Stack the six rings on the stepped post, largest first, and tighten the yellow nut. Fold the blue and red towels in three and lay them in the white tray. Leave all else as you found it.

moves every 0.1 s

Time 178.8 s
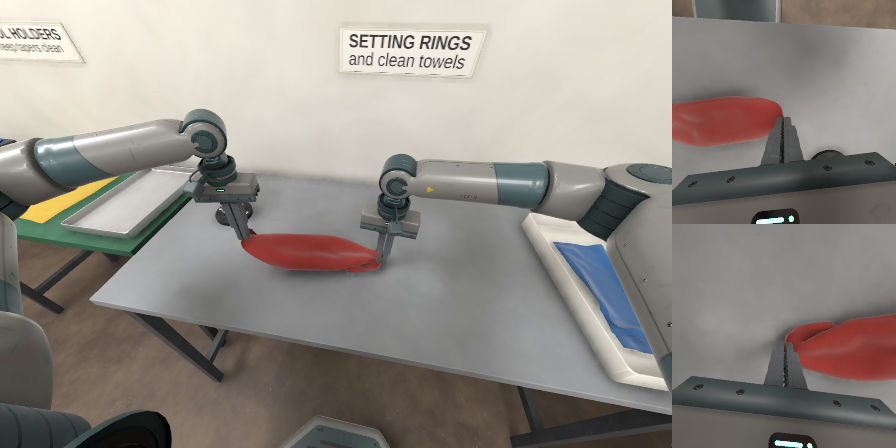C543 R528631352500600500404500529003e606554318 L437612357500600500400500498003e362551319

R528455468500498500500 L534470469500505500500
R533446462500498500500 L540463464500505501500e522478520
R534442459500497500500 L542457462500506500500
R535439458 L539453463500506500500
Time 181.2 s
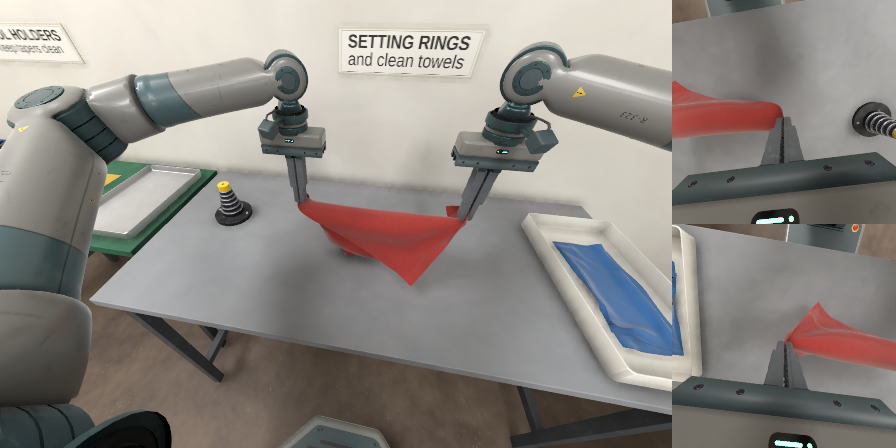C543 R568589351500600499402500518003e632534296 L475594372500600499401500517003e396536341

R510550554e484529522 L508546549
R510551554e482528522 L508547549
R510551554 L508546550
R509551555 L508546549
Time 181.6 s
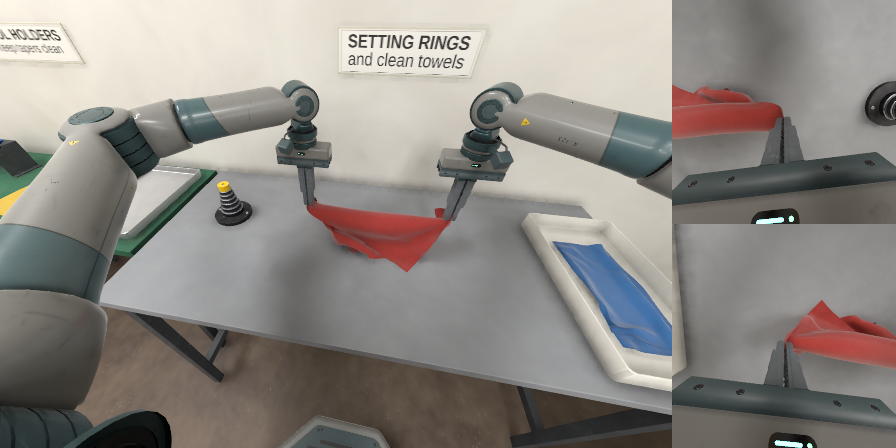C543 R571605368500600499402500518003e626542303 L478609388500600499401500517003e403544345

R510549554 L508545549
R509546552 L508540546
R509541550 L508534544
R508533549 L508527543
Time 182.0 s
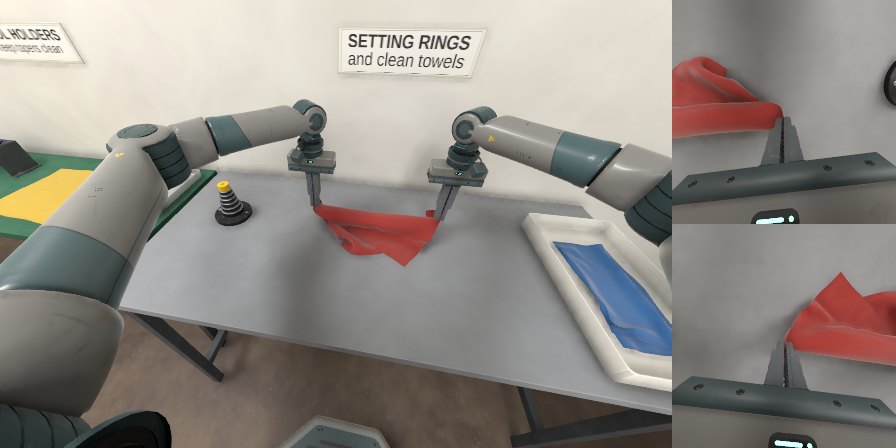C543 R574620385500600498402500518003e617551310 L480622403500600499401500517003e413552349

R508526548 L507522543
R507520543 L507516539
R506515537 L505512533
R504509524 L504507521
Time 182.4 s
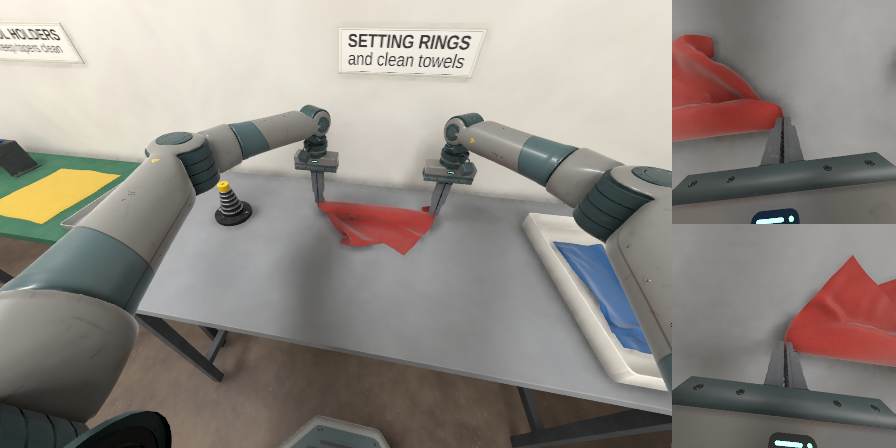C543 R576627398500600499402500518003e606555317 L482627415500600499401500517003e425556351

R502504513
hold
hold
hold
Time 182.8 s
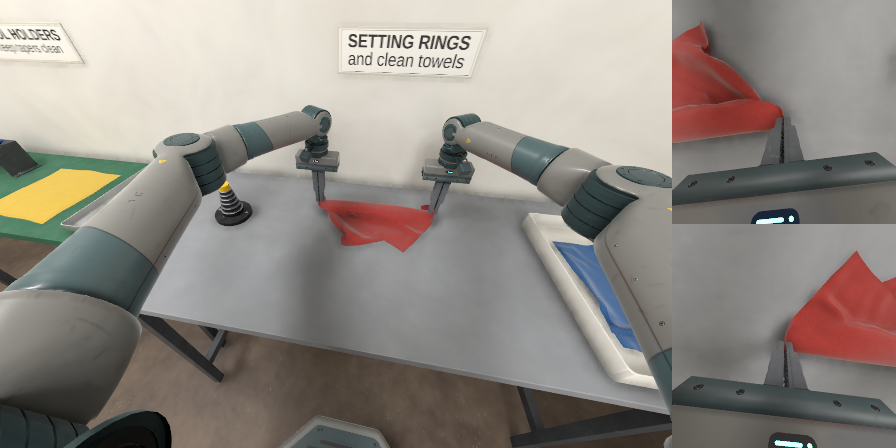C543 R577628400500600500402500518003e603556319 L483628417500600500401500517003e428557351

hold
hold
hold
R499499498
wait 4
R499499499500500500531
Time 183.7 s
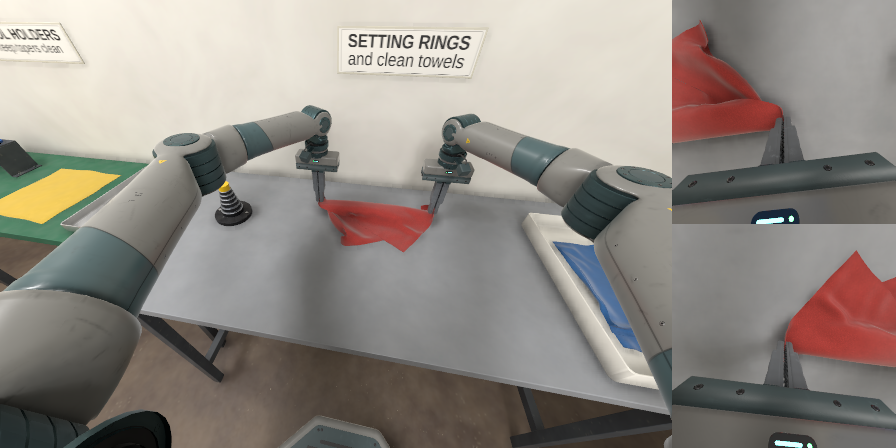C543 R576628400500600500402500518003e603556319 L483628417500600500401500517003e428557351

hold
hold
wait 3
R500493498
R500483498
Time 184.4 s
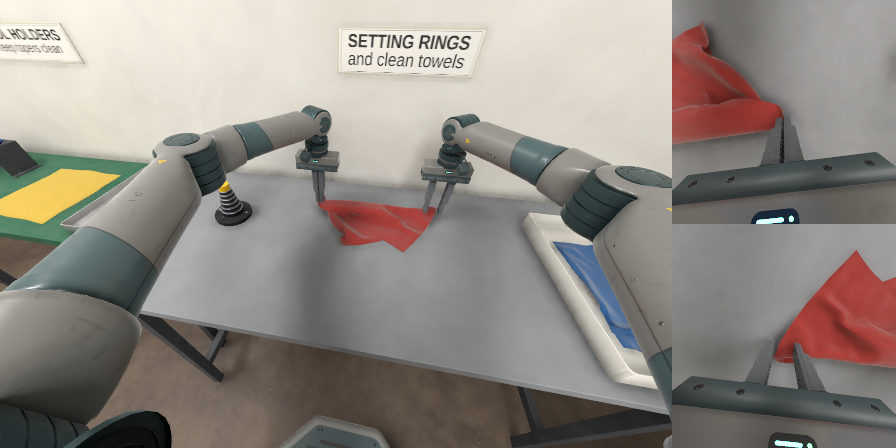C543 R576628400500600500402500518034e602556319 L483628417500600500401500517003e428557351

R495472493500503500540
R486464484500508500540
R472466471500515500540
R460473457500522500540
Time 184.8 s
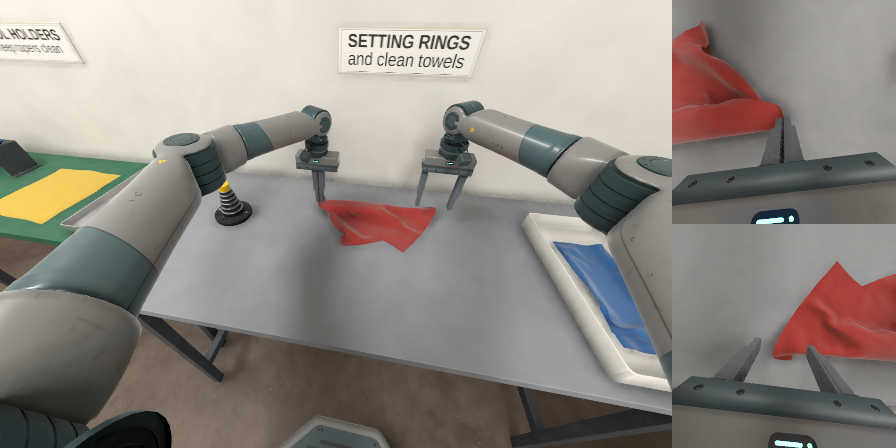C543 R574620398500600500403500523085e605551317 L483628417500600500401500517003e428557351

R451483447500526501535
R446490442500528501500
R446495442500528501500e508494495
R448498444499527501500
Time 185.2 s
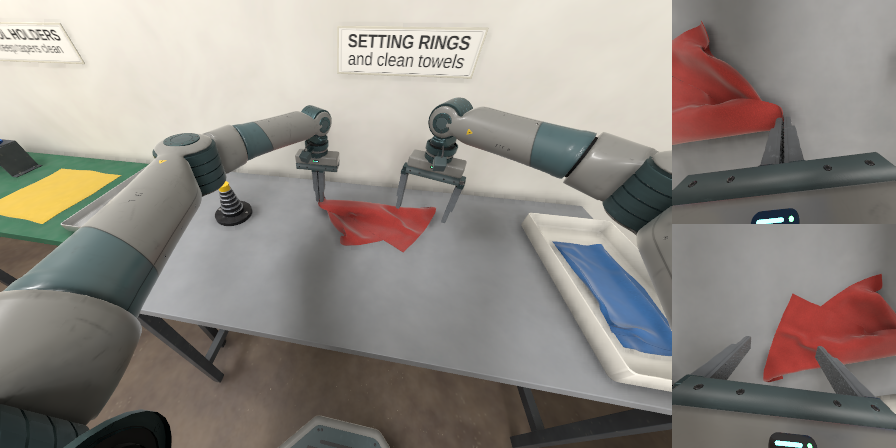C543 R557614380501600501415500552120e611548314 L483628417500600500401500517003e428557351

R455502451499524501500
R464505461499519501500
R475506474499513501500
R486505485
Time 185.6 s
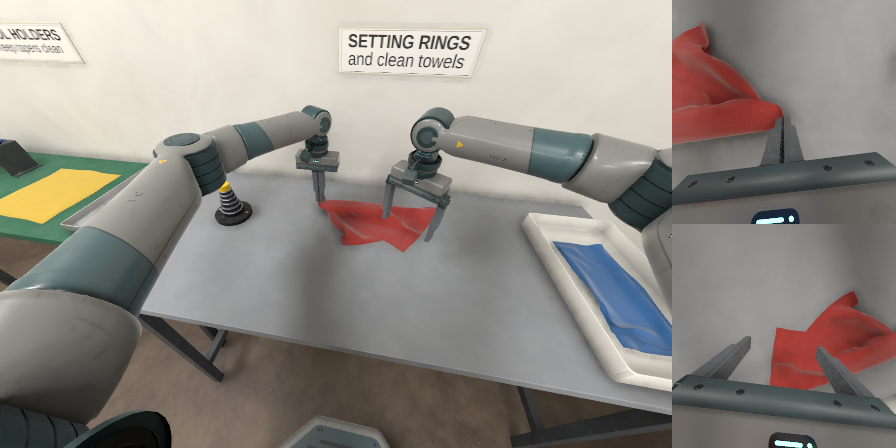C543 R544615367501600501429500570120e611547314 L483628417500600500401500517003e428557351

hold
hold
hold
hold
R500508499500500500460
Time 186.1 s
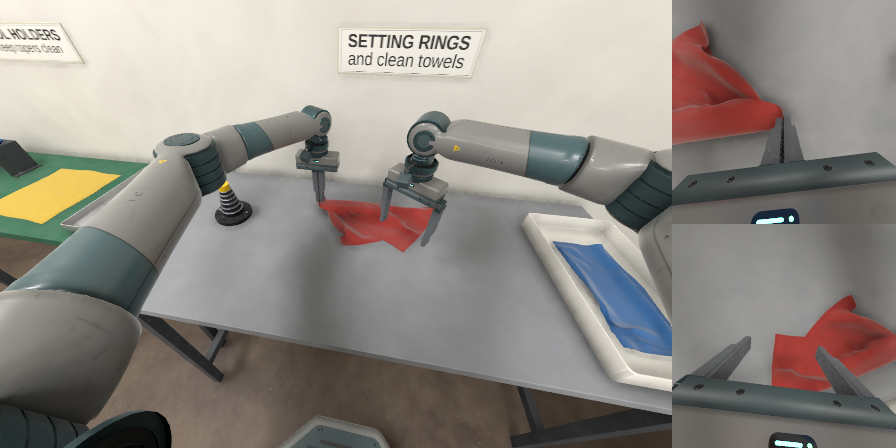C543 R543616366500600500430500572120e611548314 L483628417500600500401500517003e428557351

R499518500500501500460
R499527501500501500460
R499531502500501500460
R499532501500500500464
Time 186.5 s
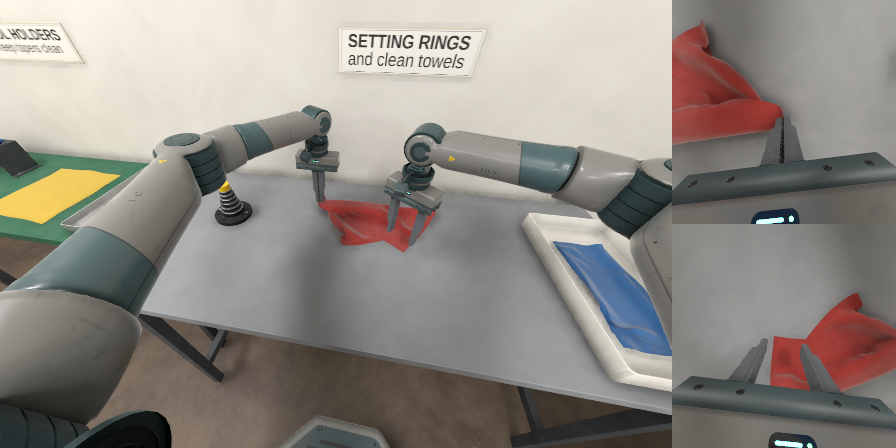C543 R542623366500600500431500573046e610552315 L483628417500600500401500517003e428557351

R499531500500500500500
R499526500
R499520500
R498512501
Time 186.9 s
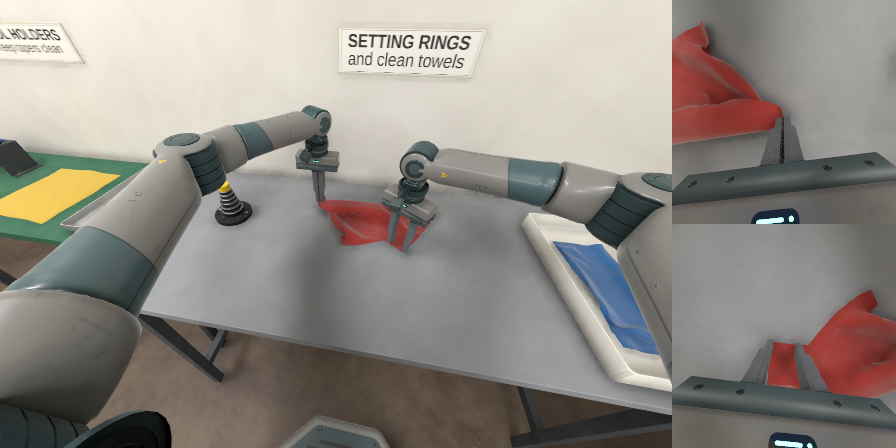C543 R542632367500600500431500573040e610557315 L483628417500600500401500517003e428557351

R497506503500500500493
R495502503
R495501504500500500490
R495501504
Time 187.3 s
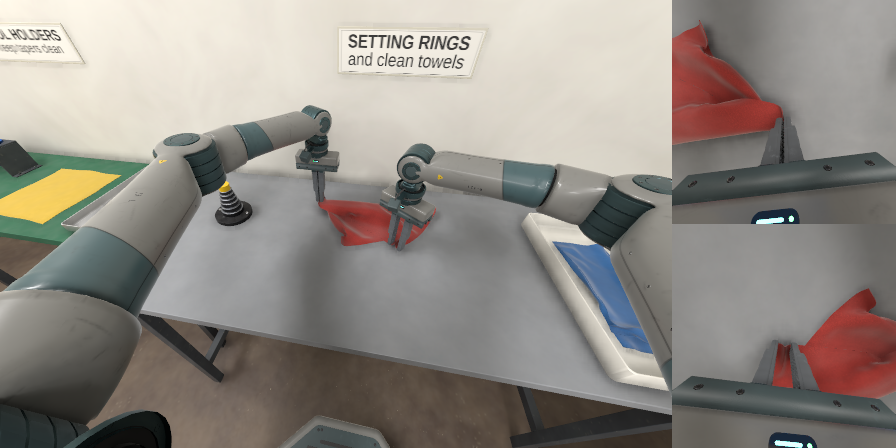C543 R541633368500600500431500573022e608558316 L483628417500600500401500517003e428557351

R495501504500500500490
R496501503
R496501502500500500494
R496501501500500500494
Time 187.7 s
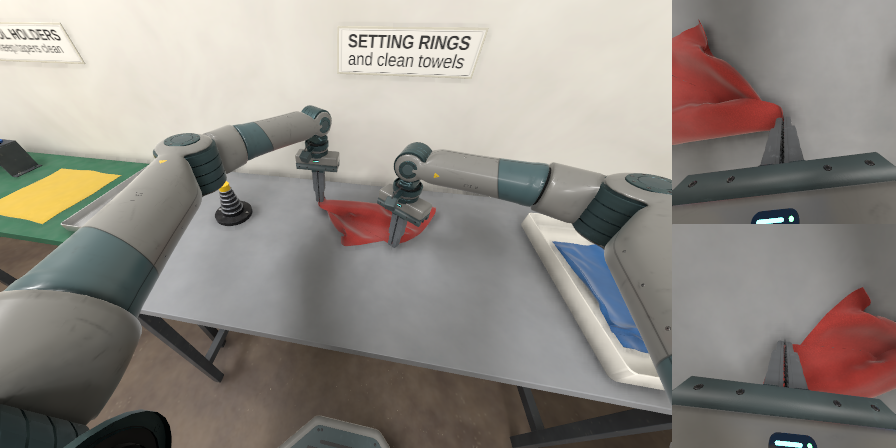C543 R540633370500600500431500573003e606558317 L483628417500600500401500517003e428557351

R497501500500500500495
R498501500
R499500500
hold
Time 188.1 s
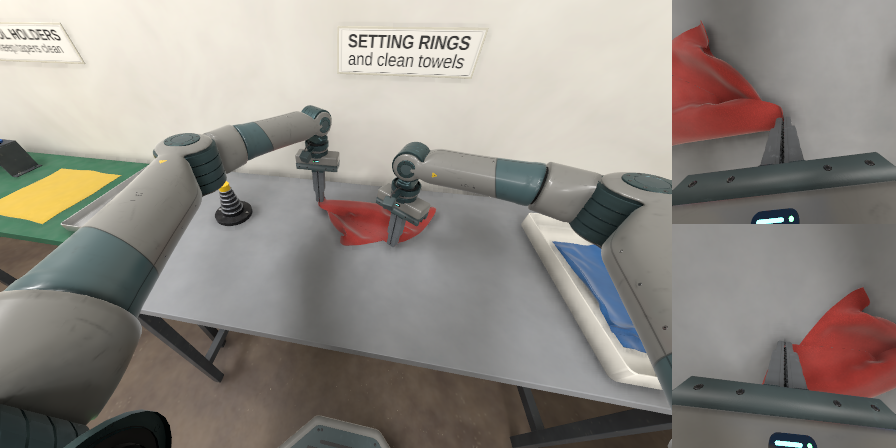C543 R539633370500600500431500573002e606558318 L483628417500600500401500517003e428557351

hold
hold
R501490499 L500488498
R502477498500499500500 L500476497
R504459498500498500500 L500459494501499500500
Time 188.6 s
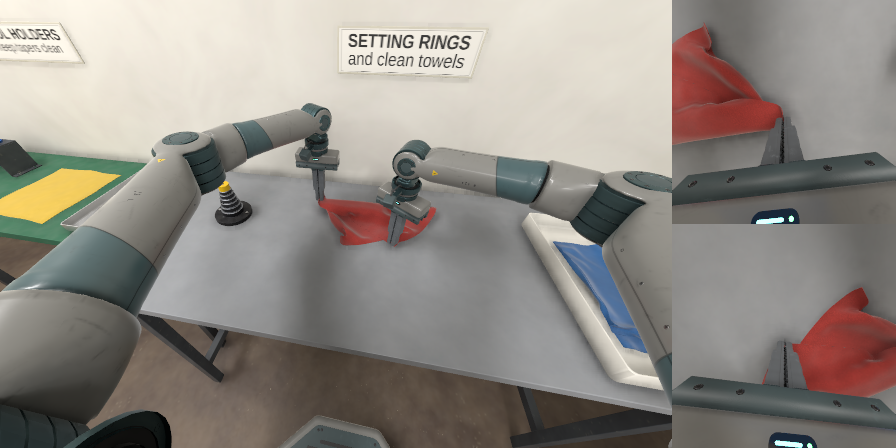C543 R539632370500600500431500573002e606557317 L483627417500600500401500517003e428556351

R505445497501497500500 L499446490501498500500e497470500
R507436497501495500500 L499437486501496500500
R510433496502493499500 L500433483501495500500
R513431496502491499500 L500433479502494500500
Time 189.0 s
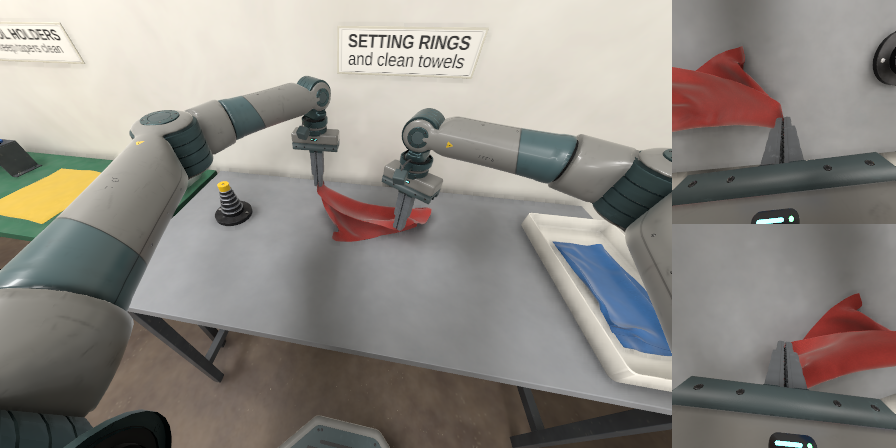C543 R541613370500600502428499569002e608547316 L483607414500600502401500514003e424545350

R515431495502489499500 L500434475502493500500
R517431494502487499500e508462489 L500435470503492499500
R519432494503484498500 L501437466503492499500
R523433494503482498500 L501440462503491499500e482468489
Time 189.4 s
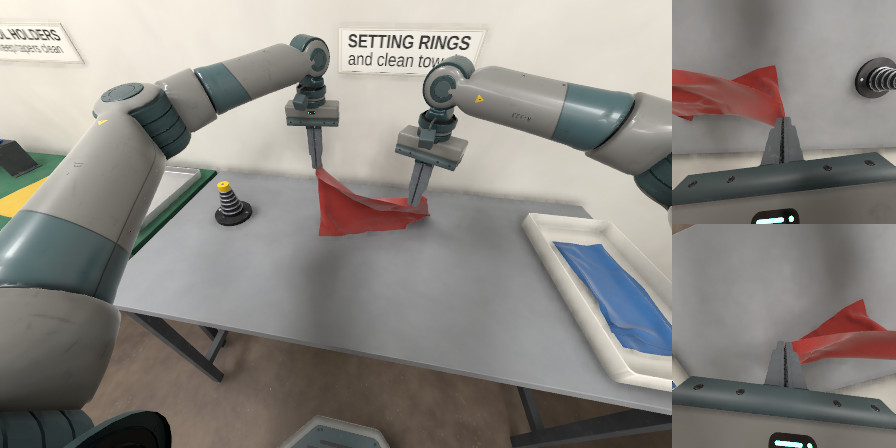C543 R546591368501600504419498559002e611535312 L483587406501600505400501505003e418535348

R525435494504479498500 L503443458504489499500
R529438494504476497500 L505447456504487498500
R530442495505474496500e513469480 L507452456504487498500
R528452496505475496500e512468479 L508460462504488498500
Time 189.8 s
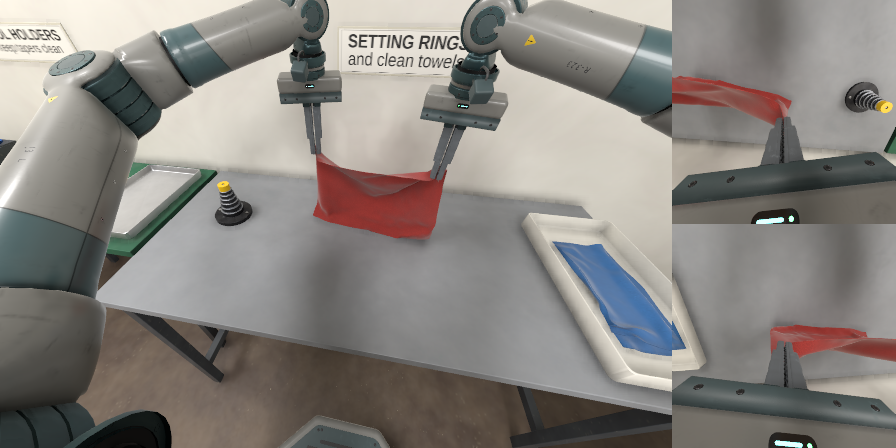C543 R555571367501600509407498536002e616525306 L484570393502599511400502493003e412525344

R523463496504479496500e510474482 L507469470503490498500
R515477497503486497500 L505481481502493498500
L503490490
hold
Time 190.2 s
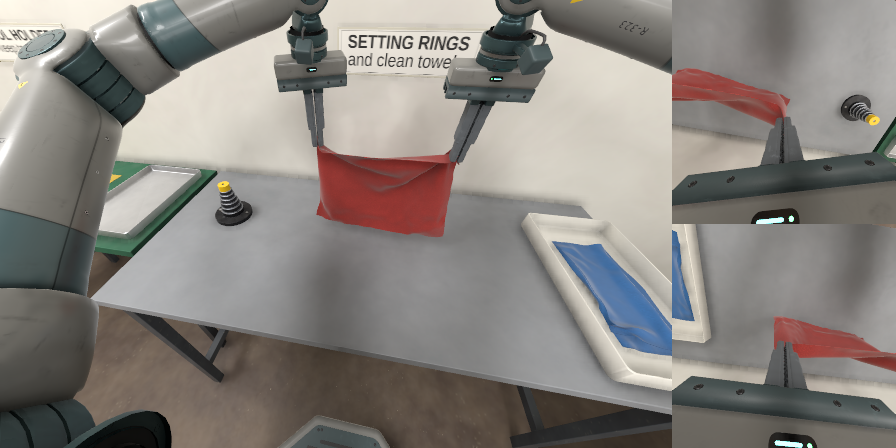C543 R561562367502599514402500519002e619518302 L486562386502599514401505484003e410521343

hold
R500498499
hold
hold
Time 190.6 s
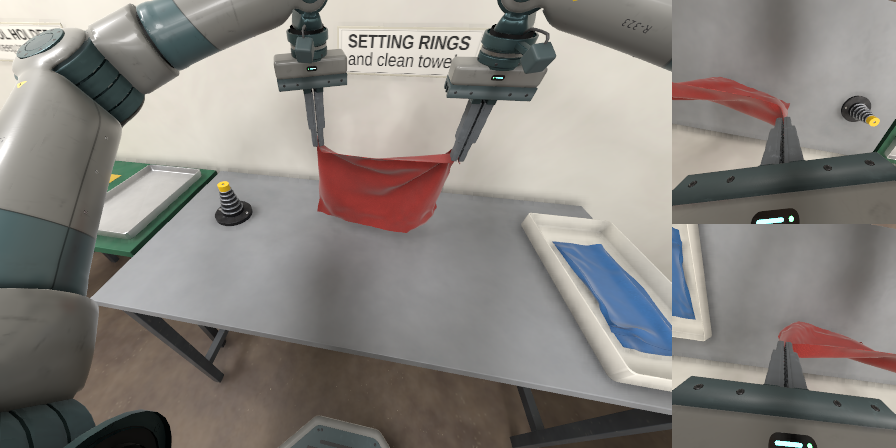C543 R561561366503599514402500518002e619518301 L486562385503599514402505483003e410520342

hold
hold
hold
hold
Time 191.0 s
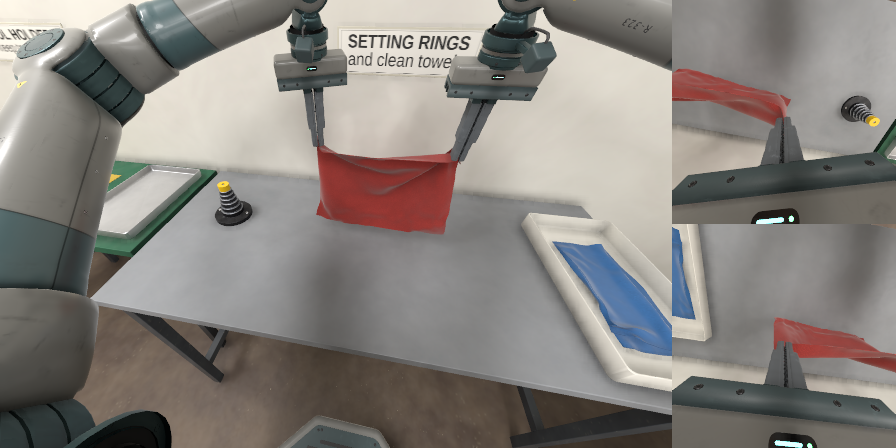C543 R561561367503599514402500518002e619518301 L486562385503599514402505483003e410520342

hold
hold
hold
hold
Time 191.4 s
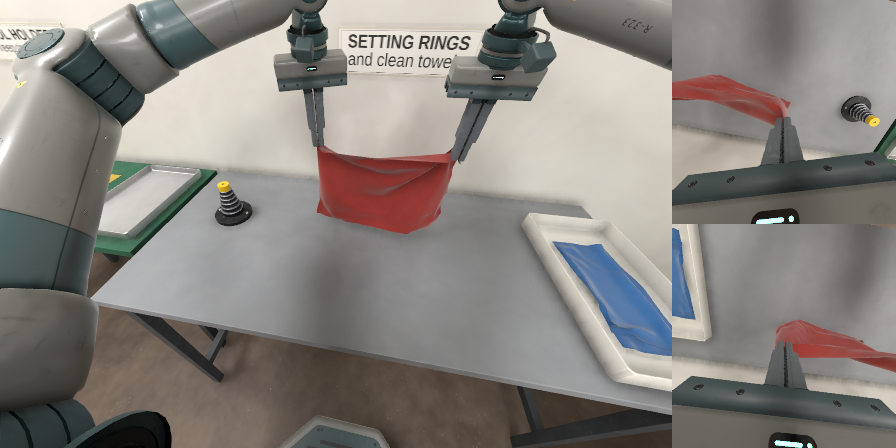C543 R561561367503599514402500518002e619518301 L486562385503599514401505483003e410520342

hold
hold
hold
hold
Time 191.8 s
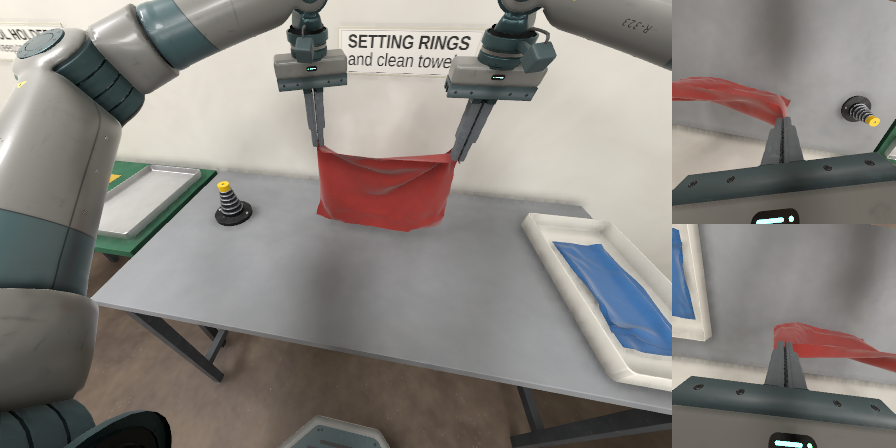C543 R561561367503599514402500518002e619518301 L486562385503599514401505484003e410520342

hold
hold
hold
hold
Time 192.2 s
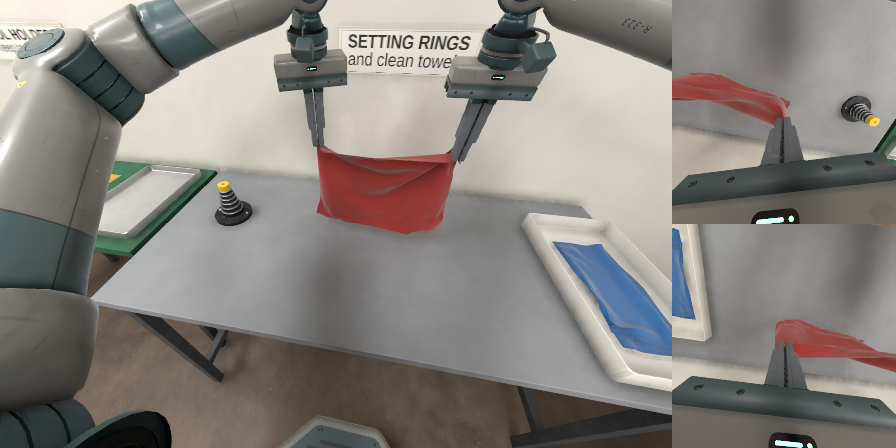C543 R561561367503599514402500518002e619518301 L486562385503599514401505484003e410520342

hold
hold
hold
hold
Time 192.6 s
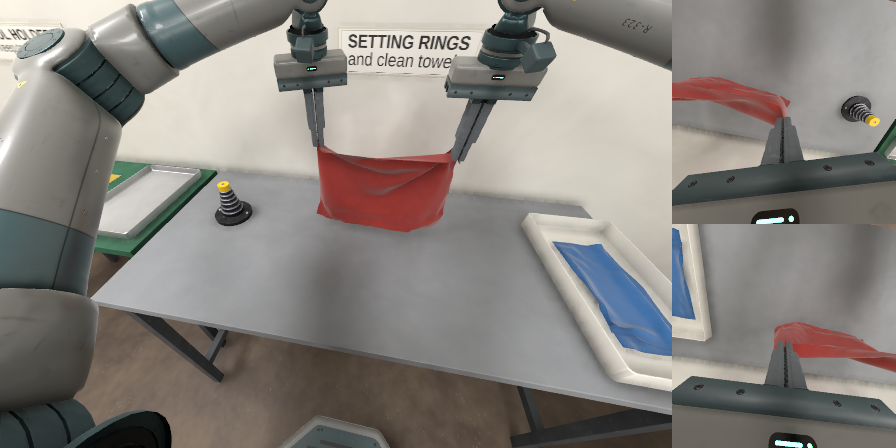C543 R561561367503599514402500518002e619518301 L486562385503599514401505484003e410520342

hold
hold
hold
hold
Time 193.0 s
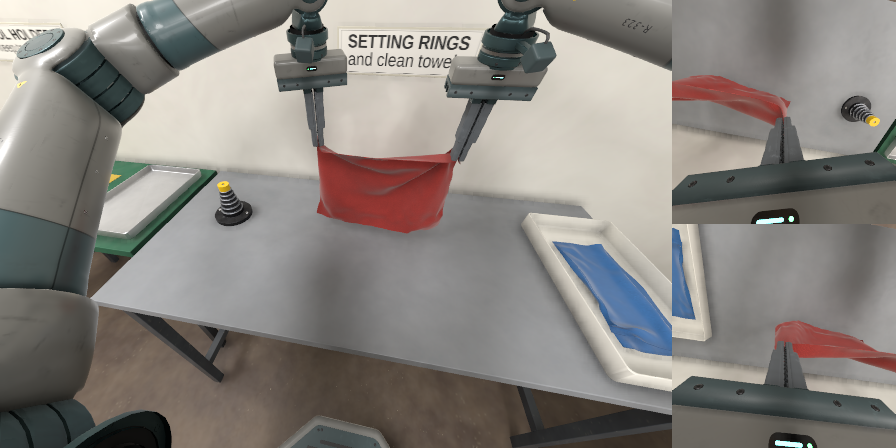C543 R561561367503599514402500518002e619518301 L486562385503599514401505484003e410520342

hold
hold
hold
hold
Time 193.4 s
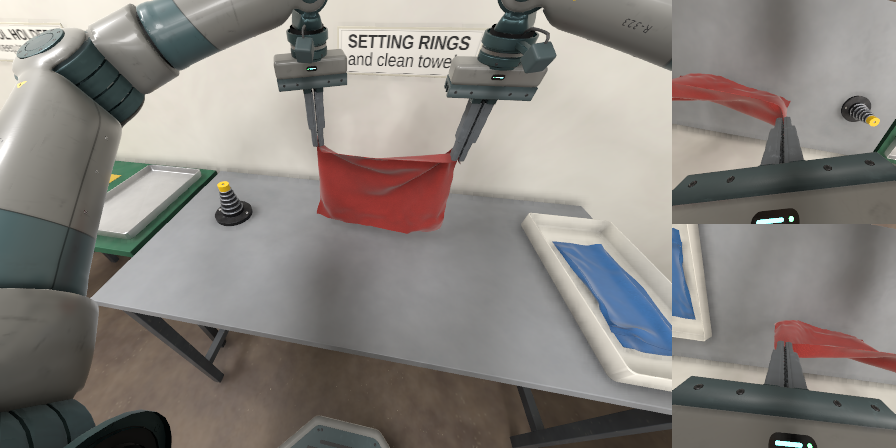C543 R561561367503599514402500518002e619518301 L486562385503599514401505484003e410520342

hold
hold
hold
hold
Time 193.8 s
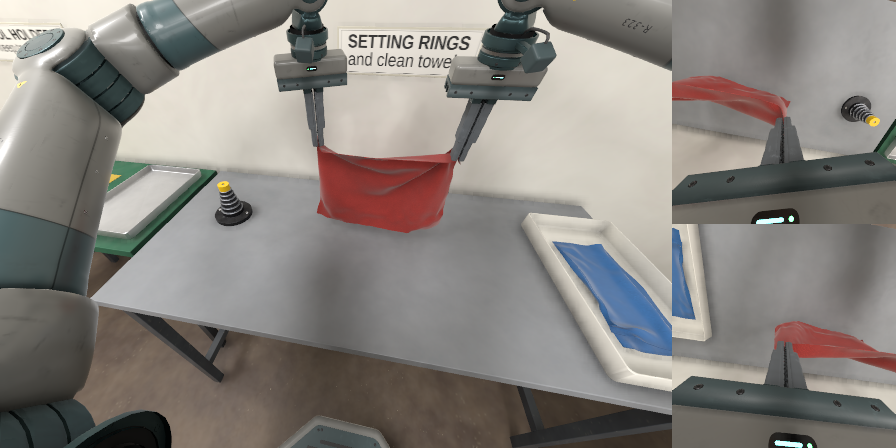C543 R561561367503599514402500518002e619518301 L486562385503599514401505484003e410520342

hold
hold
R498494489501505502500 L505491504501496498500
R497488478502510504500 L510483509501493496500
R494480462504518507500 L517475514502491494500
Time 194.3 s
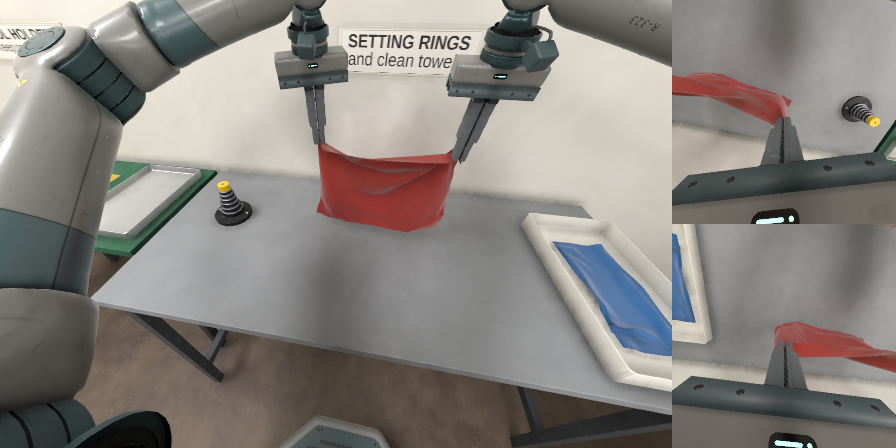C543 R561560364502599515402499522002e620517300 L487560386504599514402507481003e412520342

R492476451504524508500 L523473516503494494500
R488476443504529509500e520483472 L527476515504505496500
R484479439503532510500e516481472 L530481514504517499500
R479484439501533510500e511480475 L532488511505526502500
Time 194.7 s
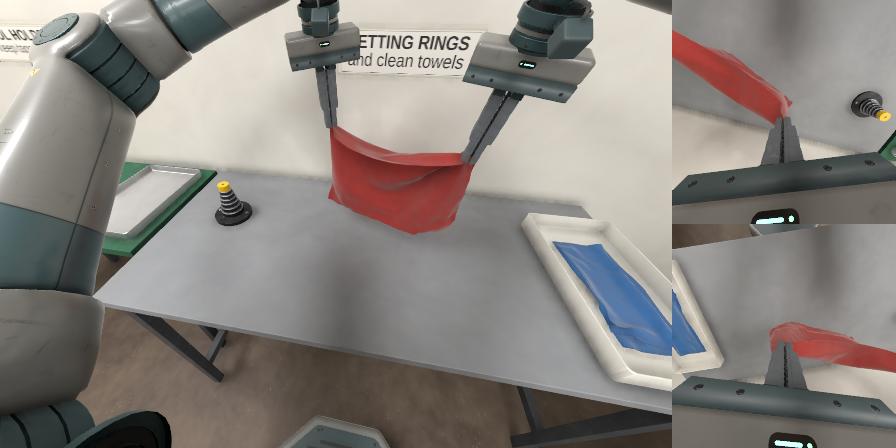C543 R557553348498598520413488548002e627512291 L495552392509598517402512483003e419517343

R475490441500534510500e506480480 L534492509505530503500
R471494444499534510500e500479485 L537496505504531504500
R468497447498534510500e495478489 L539498503504531504500
R465499450497534510500e490477492 L541499499504531504500
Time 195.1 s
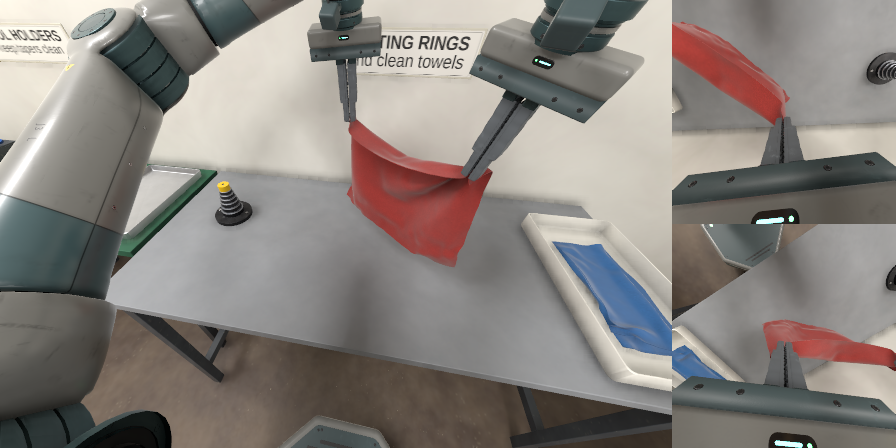C543 R549551331496597522439480576002e628505285 L507551394511598517402508516003e430516344

R464499454496533510500 L542499496504530504500
R466499461496530509500 L539499494503528503500
R470499468497525508500 L533499494502523503500
R479500479498517506500 L521499495502515502500
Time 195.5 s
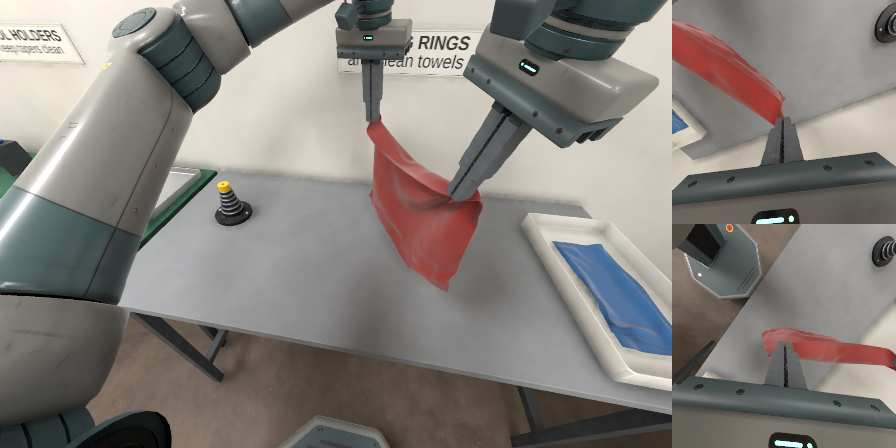C543 R538550318494598521470478593002e623497283 L519551393512598517411503546003e441516345

L511499497501508501500
L503499498501503500500
hold
hold
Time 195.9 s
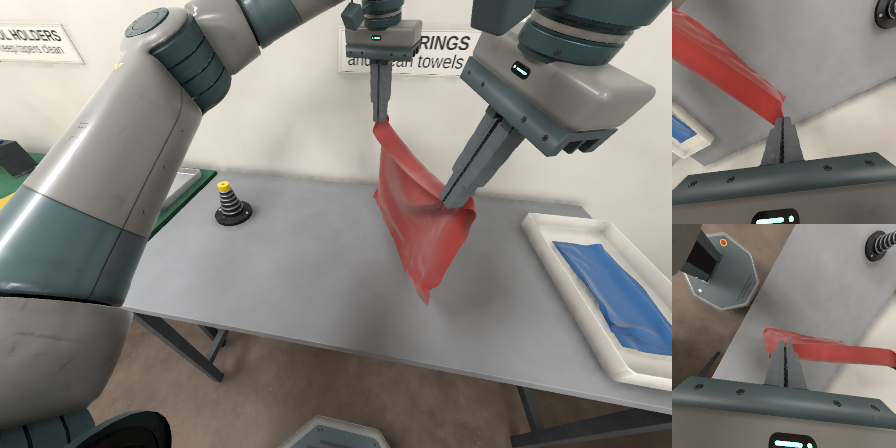C543 R536551315492598520478478595002e622496283 L522551393512598517415502552003e444516345

hold
hold
hold
hold
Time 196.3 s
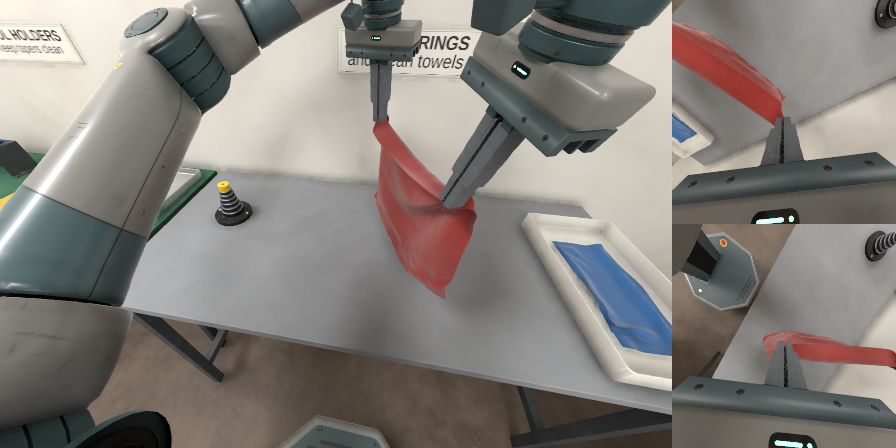C543 R536551315492598520478478595002e623496283 L522551393513598517415502552003e444516345

L498499499
hold
hold
hold
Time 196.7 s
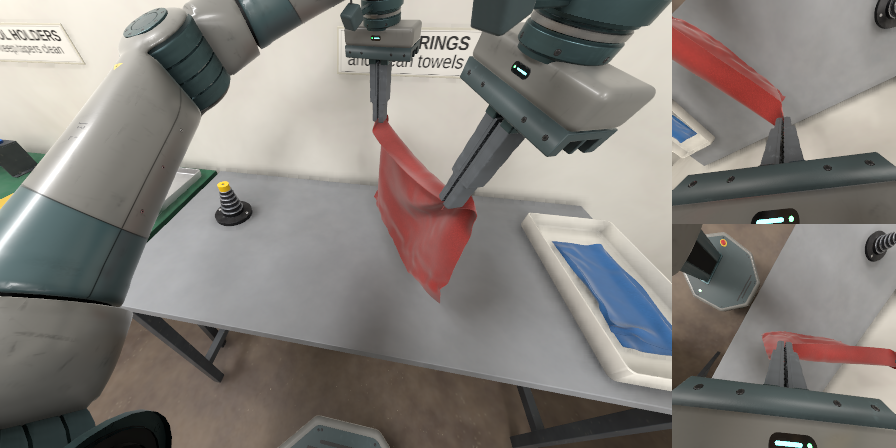C543 R536551315492598520478478595002e623496283 L522551393513598517415502552003e443516345

hold
hold
hold
hold
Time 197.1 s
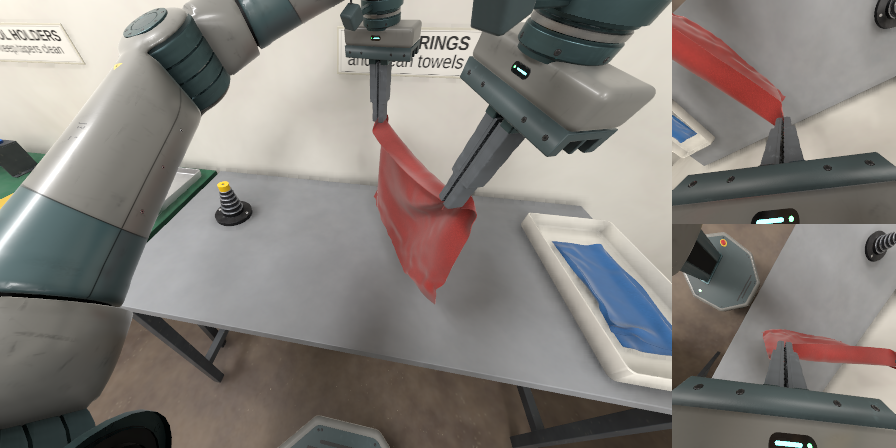C543 R536551315492598520478478595002e623496283 L522551393513598517415502552003e443516345

B503495496
B507486489
B512475481
B516465473
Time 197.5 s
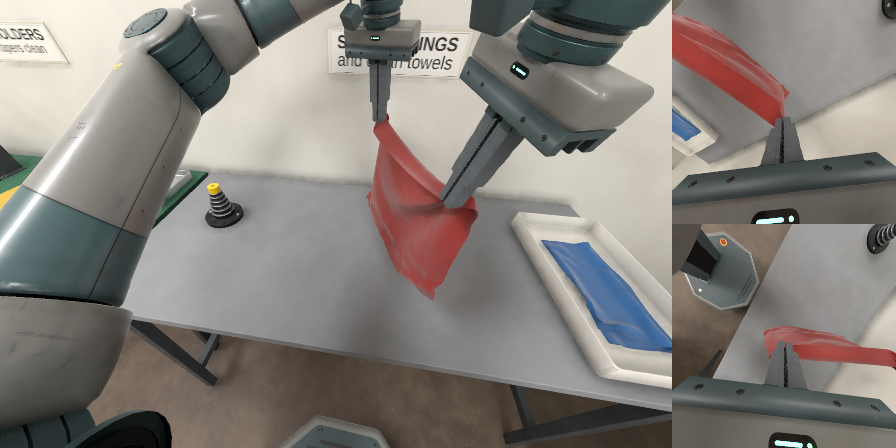C543 R536550315493598520478478595002e624496283 L523550393513598517415503552003e445516345

B520456465
B523449460
B525444456
B527441454
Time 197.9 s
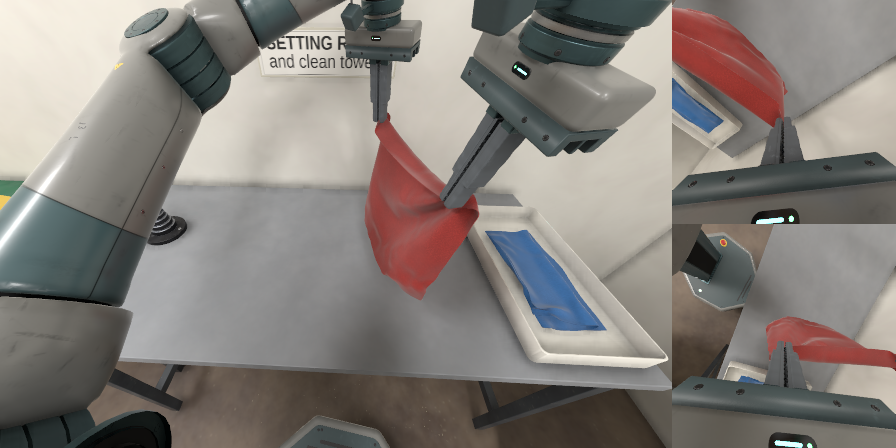C543 R536551315492598520478478595002e623496282 L522551393513598517415502552003e444516344

B527439452
B527439452
B526442454
B524446457
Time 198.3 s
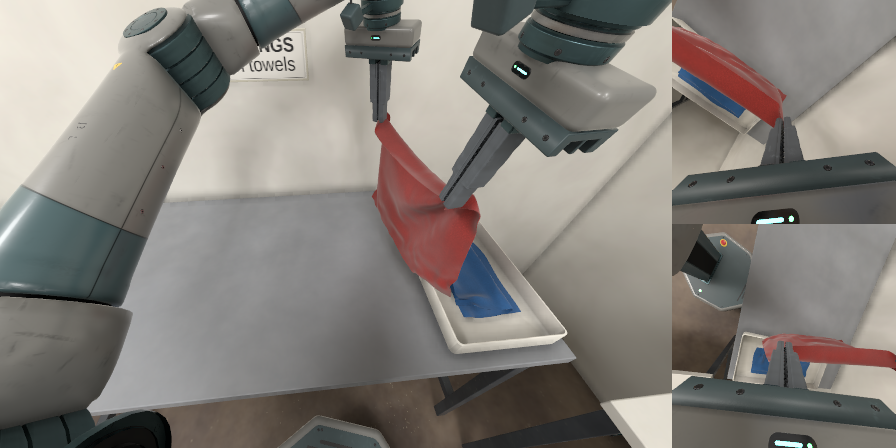C543 R536551315492598520478478595002e622496282 L522551393512598517415502552003e443516344

B521452462
B518460468
L496498498 B515469475
B511478482
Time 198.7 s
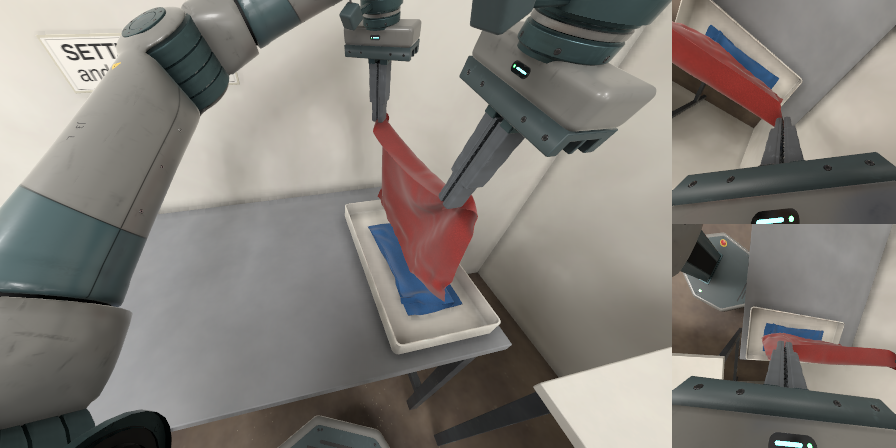C543 R535551315492598520478478595002e621495283 L522551392512598517415501552003e442516345

B506489491
hold
hold
R497498498500500499500
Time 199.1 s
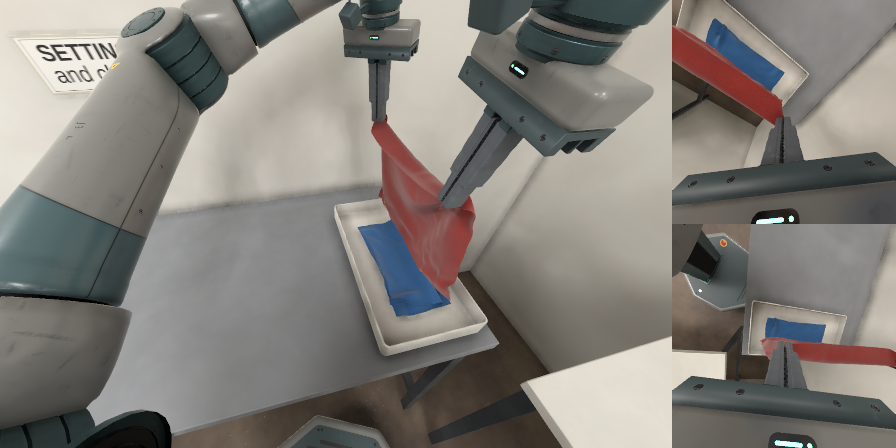C543 R535551315492598520478478595002e622495283 L522550392513598517415502552003e443516345

hold
R503500500
hold
hold
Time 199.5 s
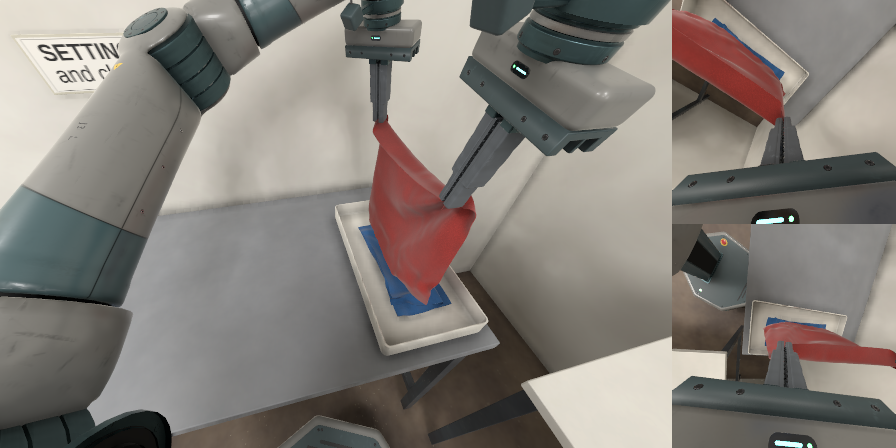C543 R536551315492598520478479595002e622496283 L522551393512598517415502552003e443516345

hold
hold
hold
hold
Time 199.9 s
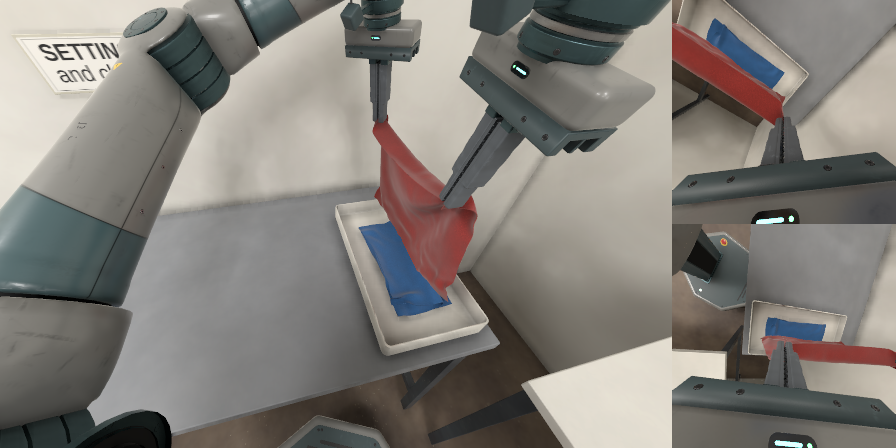C543 R536551315493598520478479595002e622496283 L522551393513598517415502552003e443516345

hold
hold
hold
hold
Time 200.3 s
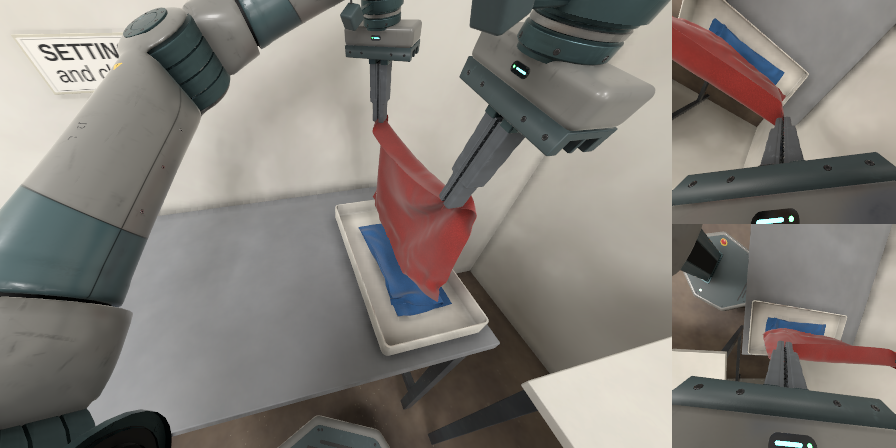C543 R536551315492598520478479595002e622496283 L522551393513598517415502552003e443516345

hold
hold
hold
hold
